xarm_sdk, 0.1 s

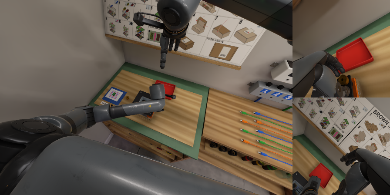R 502 50 454, 0 0 -100, 100 0 0, 96, tips 17 -13 122, 29 106 123, 6 107 125, -18 107 121. L 541 59 107, 0 1 -100, -98 -18 0, 35, tips 16 -21 124, 26 -72 124, 6 -72 124, -13 -40 61. Base. Head 16 56. Camera 118 20 713, 54 15 -83, 28 -96 0
right.set_servo_cartesian([502.3, 49.9, 453.8, 180.0, 0.0, 90.0])
right.set_gripper_position(850)
right.move_thumb(16.8, -12.7, 121.9)
right.move_index(29.1, 106.0, 123.5)
right.move_middle(5.6, 107.0, 124.6)
right.move_ring(-18.0, 106.8, 121.1)
left.set_servo_cartesian([541.2, 59.1, 107.1, 180.0, 0.4, -79.4])
left.set_gripper_position(307)
left.move_thumb(16.3, -20.6, 123.7)
left.move_index(25.8, -71.6, 124.3)
left.move_middle(5.6, -71.8, 124.4)
left.move_ring(-13.2, -40.5, 61.3)
base.move(0.0, 0.0, 0.0)
head.move(16.0, 56.0)

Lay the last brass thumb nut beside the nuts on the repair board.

right.set_servo_cartesian([502.7, 49.1, 453.4, 180.0, 0.0, 90.0])
left.set_servo_cartesian([541.3, 59.2, 107.9, 179.5, 0.2, -106.9])
left.set_gripper_position(310)
left.move_thumb(16.3, -20.9, 123.7)
left.move_index(26.2, -72.4, 124.3)
left.move_middle(5.6, -72.4, 124.4)
left.move_ring(-13.2, -40.4, 66.3)
base.move(-0.1, 0.0, 0.0)
